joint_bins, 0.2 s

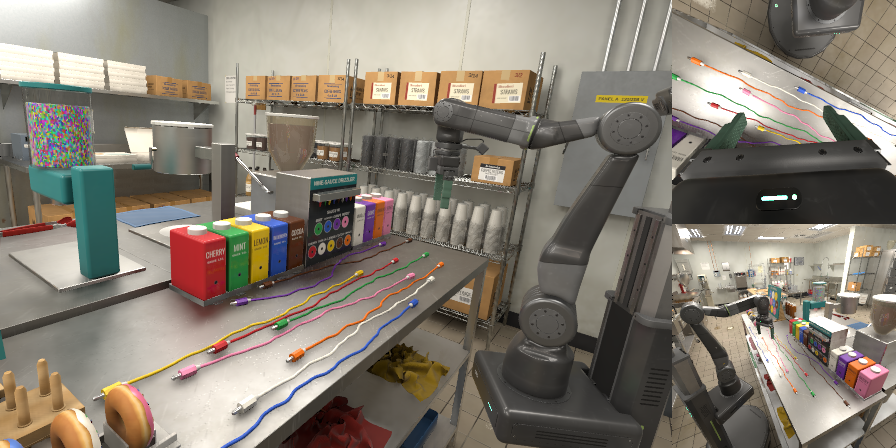R joints 24 -2 82 0 100 -24, 310 -181 292, 0 0 -100, 0 100 0, 110. Torso joints 373. Base. Camera 508 891 471, 7 -97 -25, -99 -9 7

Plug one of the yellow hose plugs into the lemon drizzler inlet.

128 128 127 128 129 128 255 113 128 128 128
